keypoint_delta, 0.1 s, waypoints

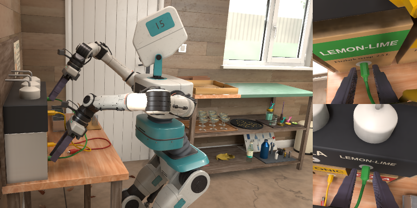R -462 318 1359, -52 83 -20, -35 0 94, 34. L -372 497 1103, -54 82 -20, -34 0 94, 34. Base. Camera 551, 1 23 97, 100 -6 0

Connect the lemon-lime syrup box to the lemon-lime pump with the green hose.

R544481519497498499497498499 L525478507502500501502500501 B500500500
